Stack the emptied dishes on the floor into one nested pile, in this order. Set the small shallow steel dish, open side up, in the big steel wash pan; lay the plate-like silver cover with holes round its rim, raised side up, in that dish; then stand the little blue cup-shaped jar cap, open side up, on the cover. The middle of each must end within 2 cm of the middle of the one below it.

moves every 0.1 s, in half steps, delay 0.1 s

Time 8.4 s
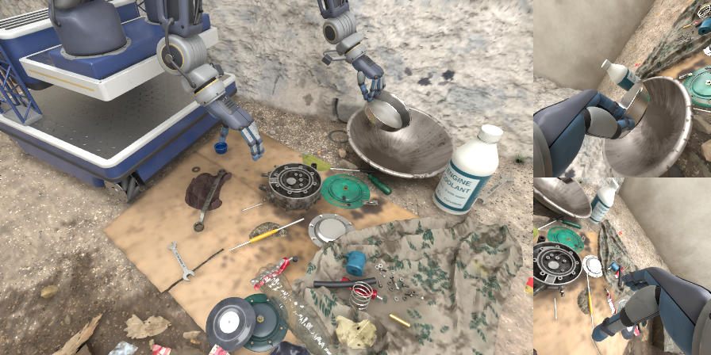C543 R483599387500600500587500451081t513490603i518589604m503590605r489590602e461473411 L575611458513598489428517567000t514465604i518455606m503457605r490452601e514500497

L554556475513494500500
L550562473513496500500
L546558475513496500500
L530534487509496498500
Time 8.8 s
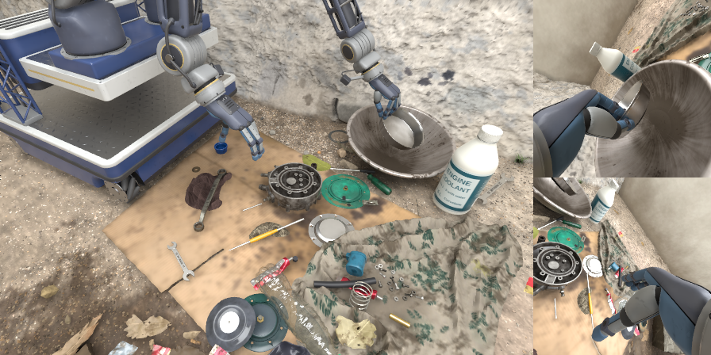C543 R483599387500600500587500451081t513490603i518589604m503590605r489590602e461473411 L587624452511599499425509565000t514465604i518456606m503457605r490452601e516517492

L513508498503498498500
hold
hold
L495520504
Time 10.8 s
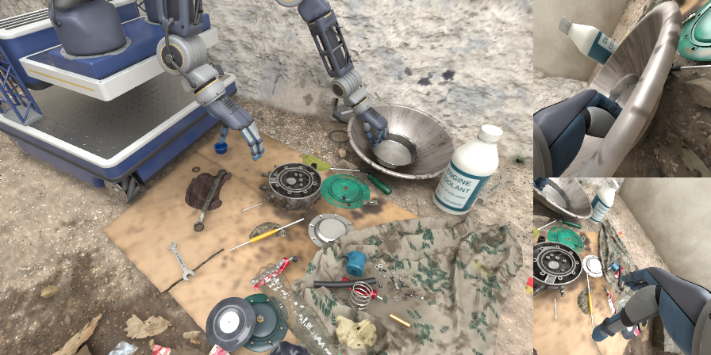C543 R483599387500600500587500451081t513490603i518589604m503590605r489590602e461473411 L586650456517599499424514564000t513467604i518457606m504458605r490454601e515541487

R483498478 Lt500489496i499507497m500503498r500501500
R468498454 Lt500501500i500499500m500499500r500499500
R461498445 Lt500503500i500497500m500497500r500496500
R459498443 Lt500504500i500495500m500495500r500495500
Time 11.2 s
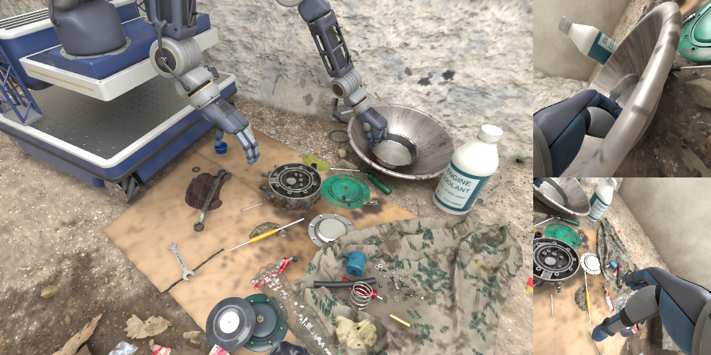C543 R480599382500600500587500451081t513490603i518589604m503590605r489590602e459473407 L586650456517599499424514564000t513468605i517456606m504457605r490453601e515541487

R459498443 L500494500t500511500i500484500m500488500r500490501
R459498443 L499490498t500508500i500488499
R461498445 L497486500t500505500i500494499r500496501
R461498445 L496480501
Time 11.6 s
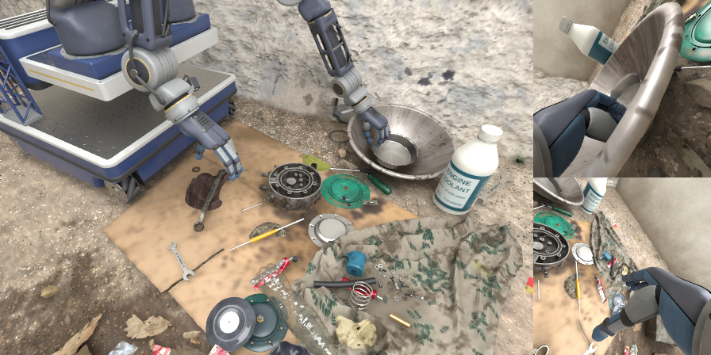C543 R471599370500600500587500451081t513490603i518589604m503590605r489590602e452473396 L586649456517599499424513564019t513477605i517444606m504447605r489444602e515540487

R459498443 L494470499t500499500m499499500
R459500443e469508463 L495458496i500501500m499500500
R461500442 L497440492
R462498443 L498424487
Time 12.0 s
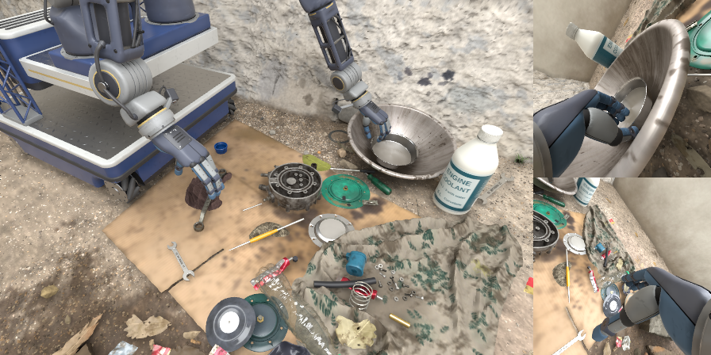C543 R463599358500600500587500451081t513490603i518589604m503590605r489590602e444474387 L585644456517599499424514564021t513477605i517444605m503444605r490444602e516533485

R459496443 L490426473497496502500
R463498448 L477440460494490505500
R478498467 L467454447490482510500
R492498489 L461462439487476512500
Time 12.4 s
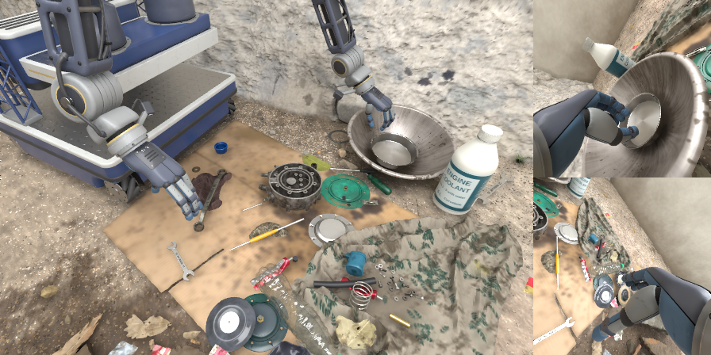C543 R455599346500600500587500451081t513490603i518589604m503590605r489590602e437476380 L582629451516599498422514561020t513477605i517444605m503444605r489444602e515518481

L454470429485472514500
L452474423485472514500
L451482422484472512500
L450488420484472512500
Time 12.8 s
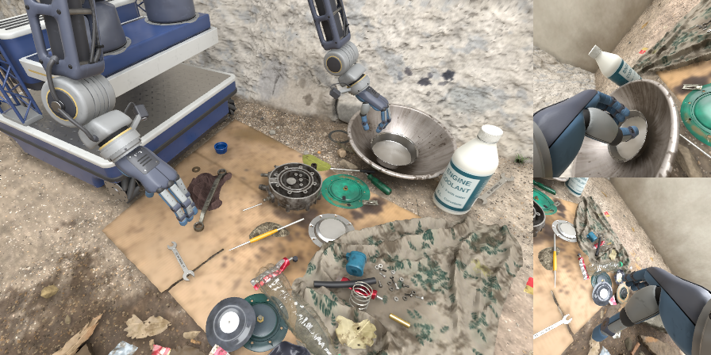C543 R454599344500600500587500451081t513490603i518589604m503590605r489590602e435476379 L573623436507599489411511543020t513477605i517444605m503444605r489444602e510509468

L447498417487472510500
L446506415488470507500
L446514415486470505500
L449520416486470505500
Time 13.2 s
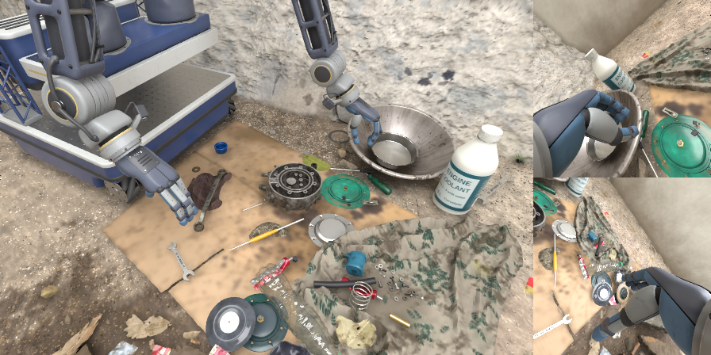C543 R454599344500600500587500451081t513490603i518589604m503590605r489590602e436476379 L562622418503598480403508522020t513477605i517444605m503444605r489444602e500508451

L449522416488472504500
L448520414488472504500e413540411
L449522416486470505500
L450524417486470505500
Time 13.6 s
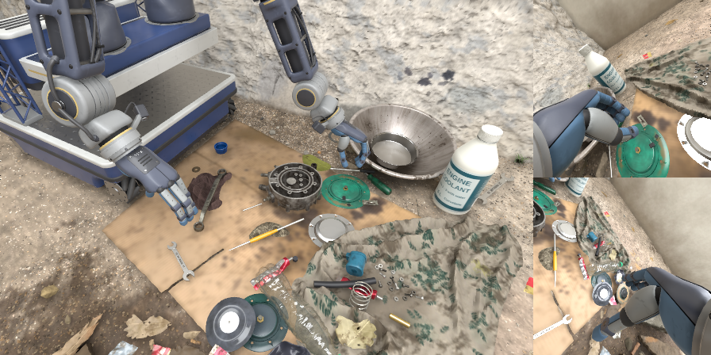C543 R454599344500600500587500451081t513490603i518589604m503590605r489590602e436476379 L551627399505596472400505500020t513477605i517444605m503444605r489444602e485515432

L456530428488472504500
L463534438490474503500
L473542448491482502500
L480550450493490500500
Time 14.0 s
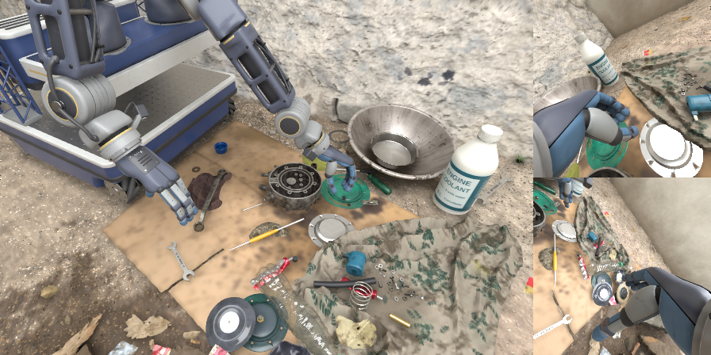C543 R454599344500600500587500451081t513490603i518589604m503590605r489590602e436476379 L542634384508593465402501480020t513477605i517444605m503444605r489444602e462531418

L489560463494492499500
L493566470495494496500
L498546484
L498518494499498498500
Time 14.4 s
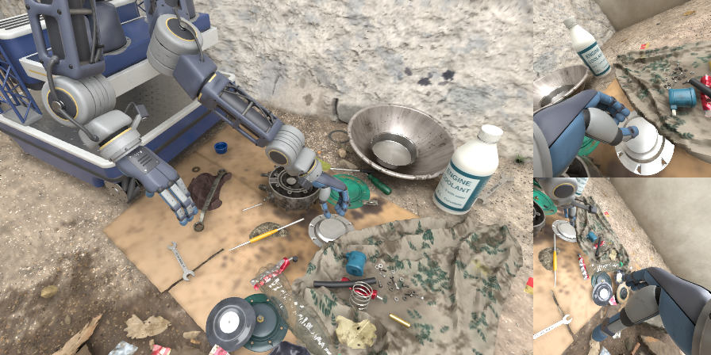C543 R454599344500600500587500451081t513490603i518589604m503590605r489590602e436476379 L539646375510592461404500474020t513477605i517444605m503444605r489444602e448560420

hold
hold
hold
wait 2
R501496502 L502496503
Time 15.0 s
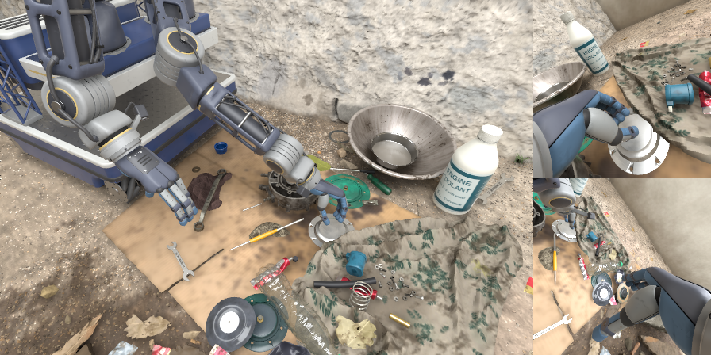C543 R454599344500600500587500451081t513490603i518589604m503590605r489590602e436476379 L538649374511591461404500473020t513477605i517444605m503444605r489444602e448564422

hold
R501496502
hold
L500498500
Lt499501500i500499501
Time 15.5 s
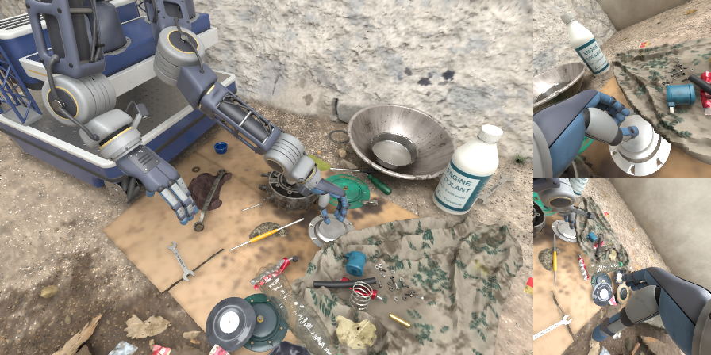C543 R454599344500600500587500451081t513490603i518589604m503590605r489590602e436475379 L539649374511591461404500473020t513477605i517444605m503444605r489444602e449564422

Lt500506501i500492502m500505497r500503499
Lt499517502i498481502m501515484r501514490
Lt500527500i496473499m502518470r502521475
Lt500527498i496476497m502512467r502519462
Lm501504475r501507468
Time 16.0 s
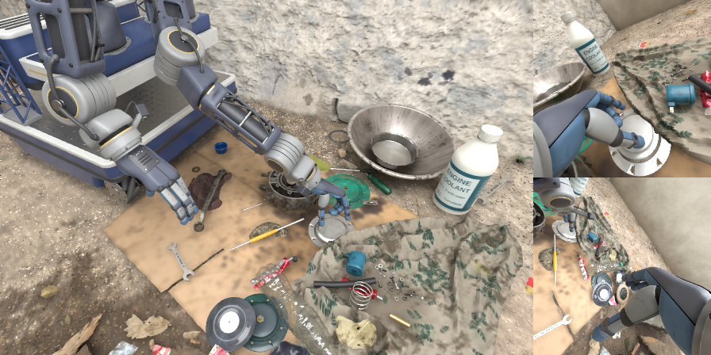C543 R454599344500600500587500451081t513490603i518589604m503590605r489590602e436475379 L539649374511591461404500473044t512497606i515421607m504462581r491463584e449564422

Lm500500488r500501482
Lm500500494r500501493
Lr500500495
Lt500501500
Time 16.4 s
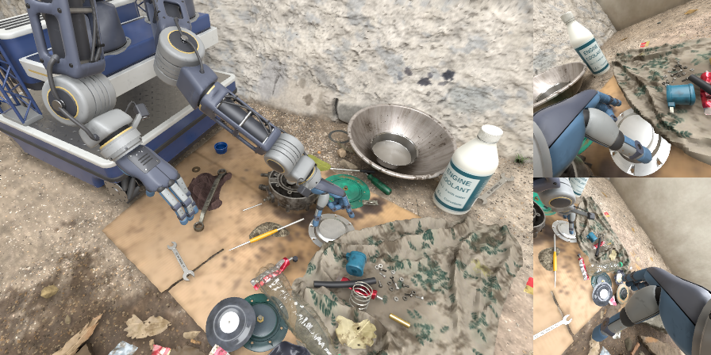C543 R454599344500600500587500451081t513490603i518589604m503590605r489590602e436475379 L539649374511591461404500473060t512510603i513412604m505463563r492467558e449564422

Lr500499498
hold
L501504502
L502522503
L504538505e521536524
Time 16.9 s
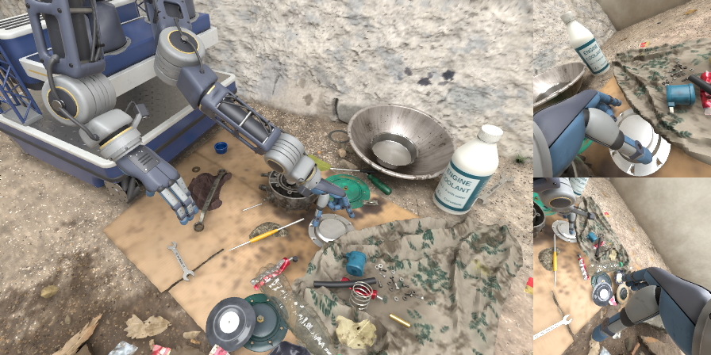C543 R454599344500600500587500451081t513490603i518589604m503590605r489590602e436475379 L539649374511591461404500473060t512511603i513412604m505463562r492466555e449564422

L502538503e525532526
L500530500499500498500e524520519
L500522500e521510514
L500514500e517506510
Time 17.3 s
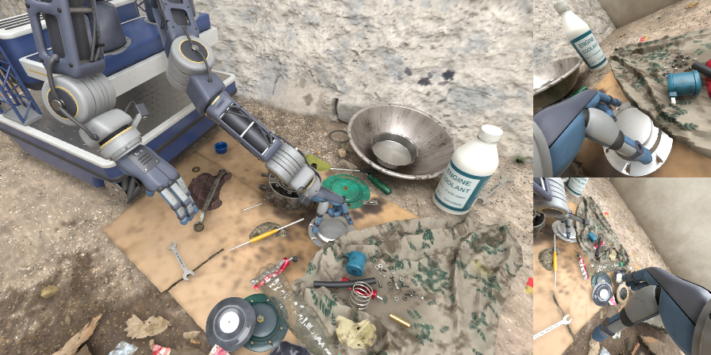C543 R454599344500600500587500451081t513490603i518589604m503590605r489590602e436475379 L539657375512591461404501473060t512511603i513412604m505463562r492466555e453570427

L500506500e512502506
L500504500e509502506
L500502500e508502504
Le504502502
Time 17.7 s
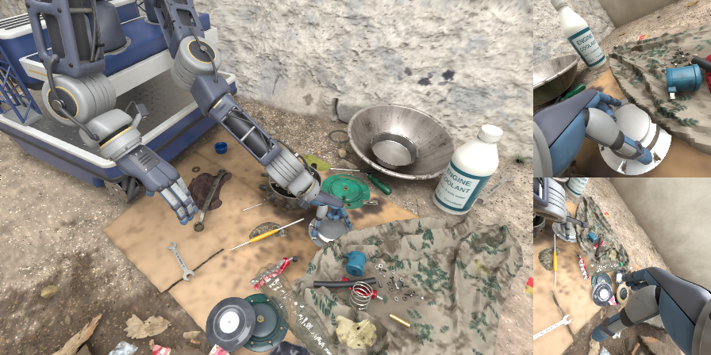C543 R454599344500600500587500451081t513490603i518589604m503590605r489590602e436475379 L539660374512591461404501473061t513511603i513412604m505463562r492466555e456571429

L500500500i500499499
hold
hold
L498500501t499498501i499497499
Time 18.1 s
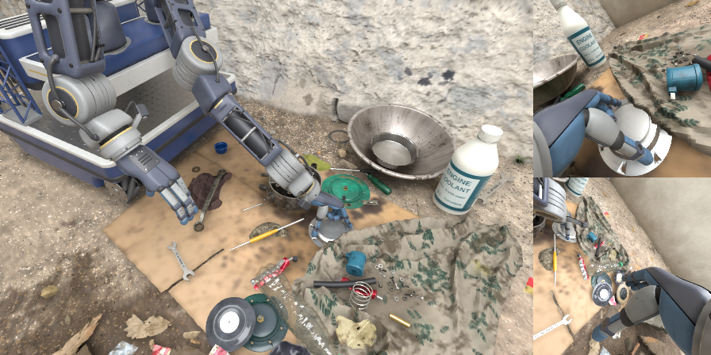C543 R454599344500600500587500451081t513490603i518589604m503590605r489590602e436475379 L540660375512591461404501473061t513512603i513413604m505463562r492466555e457571429

Lt499496501i499503501
L498496501t500491502i500508502m500500498r500500498
L498494501i500510503m500500497
L498494501t499491503i500510503r500500497
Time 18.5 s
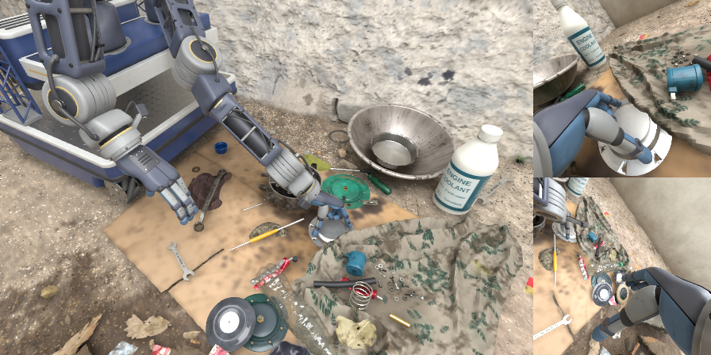C543 R454599344500600500587500451081t513490603i518589604m503590605r489590602e436475379 L540659375512591461404501473058t513510603i513415605m505463561r492466554e457571429

L500494500m500500497
Lr500500498
Lm500500497r500500498
Lt499495501r500500498
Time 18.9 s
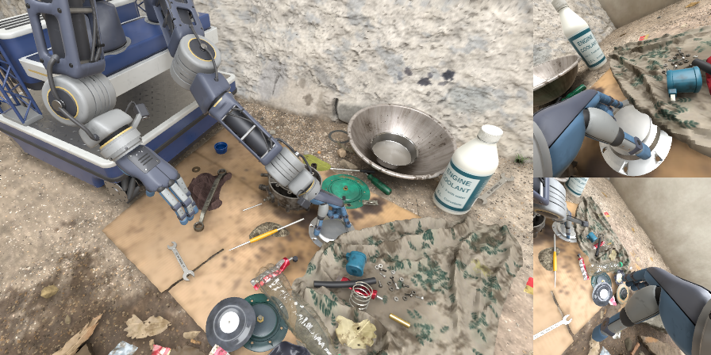C543 R454599344500600500587500451081t513490603i518589604m503590605r489590602e436475379 L540659375512591461404501473053t513506605i513418606m505463557r492466551e456570428

hold
Lt499494501i500506501m500500498r500499498
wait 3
L498498501t499493502i500507501r500499499
L498496501
hold
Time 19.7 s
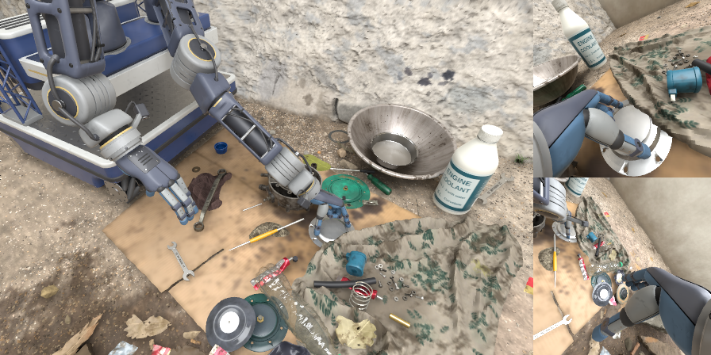C543 R454599344500600500587500451081t513490603i518589604m503590605r489590602e436475379 L540659375512591461404501473052t513506605i513419606m505463554r491465548e456569428

L500496500r500500501
hold
hold
hold
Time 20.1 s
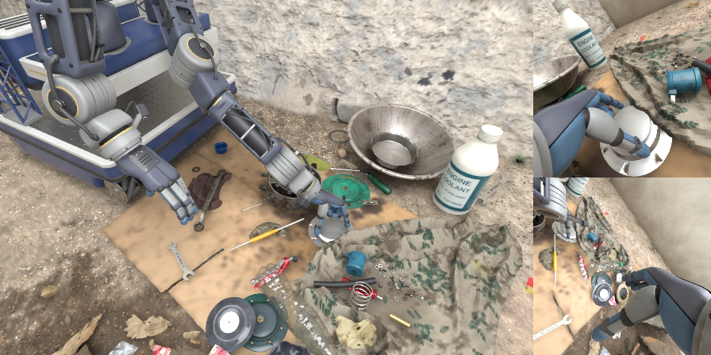C543 R454599344500600500587500451081t513490603i518589604m503590605r489590602e436475379 L539658375512591461404501473050t513504605i513420606m505463554r491464549e455569427

Lt499493501i500507501r500500499
hold
L497498500m500499499r500500498
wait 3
L499496498
L500494500
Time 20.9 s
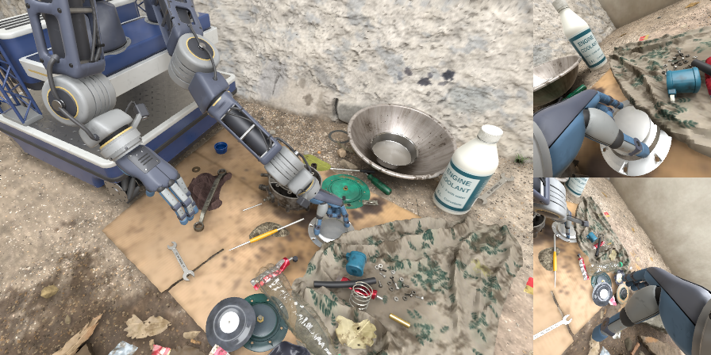C543 R454599344500600500587500451081t513490603i518589604m503590605r489590602e436475379 L539658375512591461404501473050t512504605i513420606m505462553r492464547e455569427

L501490502
L502486503
L504484505
L504484509
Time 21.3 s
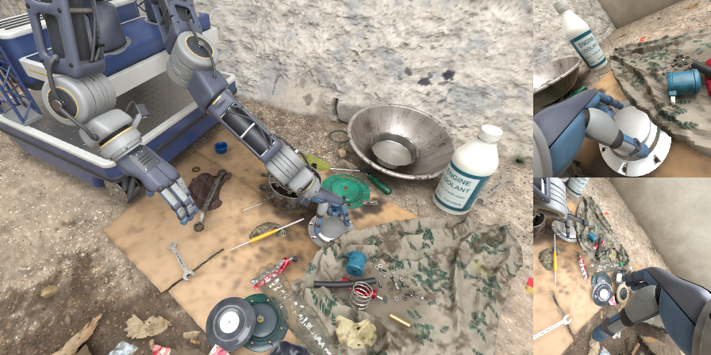C543 R454599344500600500587500451081t513490603i518589604m503590605r489590602e436475379 L539657375512591461404501473050t512504605i513420606m505462553r492464547e455567426

L506482515t501495501i500505500m500500499r500499500
L509478518
L512478523t501506498i500493497m500501509r500502509
L508486517t500504495i500493495
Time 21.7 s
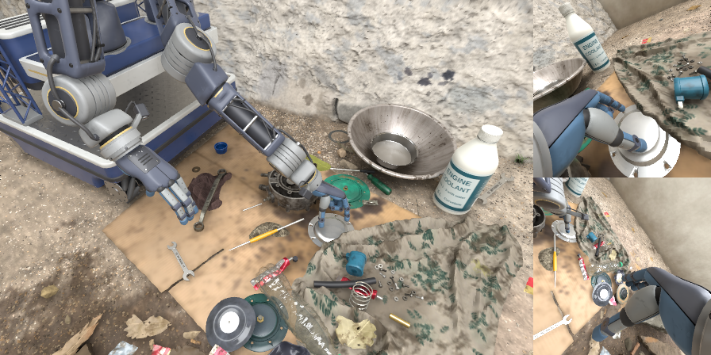C543 R454599344500600500587500451081t513490603i518589604m503590605r489590602e436475379 L541653377512591461404501473040t513497606i513428607m505462553r491464547e454561423

Lt500502496
L500496500t500499500i500501499r500500502
Lt500502501i500499499m500500501
Lt501500498
